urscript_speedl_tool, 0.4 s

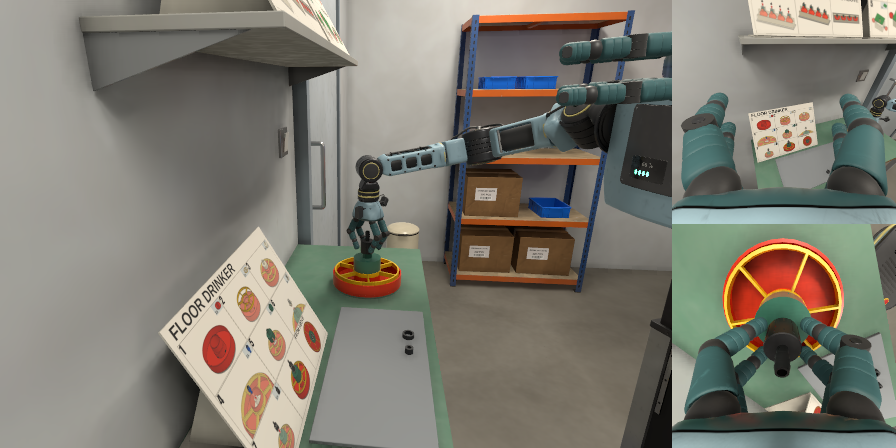R 87 437 1132, 0 100 0, 77 0 -64, 33, tips 19 -25 131, 19 25 131, -19 25 131, -19 -25 131. L 238 -8 449, -89 7 45, 45 -1 89, 112, tips 19 66 131, 19 -66 131, -19 -66 131, -19 66 131. Base. Camera 560, 0 31 95, 100 1 0

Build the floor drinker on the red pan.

speedl(in_tool([0.000, 0.000, 0.000, 0.00, 0.00, 0.00]), a=5) # right
rq_move(222) # right
set_thumb([0.000, 0.022, 0.003]) # right
set_index([0.000, -0.021, 0.001]) # right
set_middle([0.000, -0.020, 0.000]) # right
set_ring([0.000, 0.020, 0.000]) # right
speedl(in_tool([0.000, 0.000, 0.000, 0.00, 0.00, 0.00]), a=5) # left
rq_move(0) # left
set_thumb([0.000, 0.000, 0.000]) # left
set_index([0.000, 0.000, 0.000]) # left
set_middle([0.000, 0.000, 0.000]) # left
set_ring([0.000, 0.000, 0.000]) # left
set_base([0.000, 0.000, 0.000])
